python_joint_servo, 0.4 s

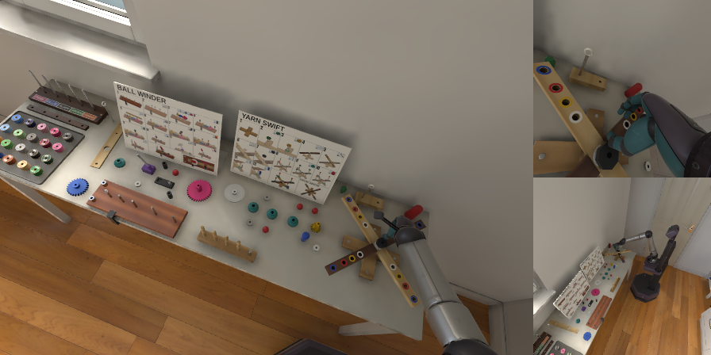R joints -11 26 -3 94 -34 31 57, 623 40 116, 0 0 -100, 92 -39 0, 41, tips 25 23 123, 24 79 126, 6 80 125, -10 41 66, -21 40 59. Torso joints 516. Base. Camera 119 439 1058, 50 9 -86, 33 -94 10
arm.servo_j([-0.194, 0.462, -0.057, 1.649, -0.595, 0.540, 0.988])
arm.gripper.move(0.041)
arm.move_thumb(0.025, 0.023, 0.123)
arm.move_index(0.024, 0.079, 0.126)
arm.move_middle(0.006, 0.080, 0.125)
arm.move_ring(-0.010, 0.041, 0.066)
arm.move_little(-0.021, 0.040, 0.059)
torso.move(0.516)
base.move(0.000, 0.000, 0.000)

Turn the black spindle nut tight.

arm.servo_j([-0.101, 0.384, 0.037, 1.773, -0.556, 0.426, 0.792])
arm.gripper.move(0.049)
arm.move_thumb(0.010, 0.014, 0.124)
arm.move_middle(0.007, 0.080, 0.125)
arm.move_ring(-0.010, 0.040, 0.065)
arm.move_little(-0.021, 0.040, 0.060)
base.move(0.000, 0.000, -0.001)
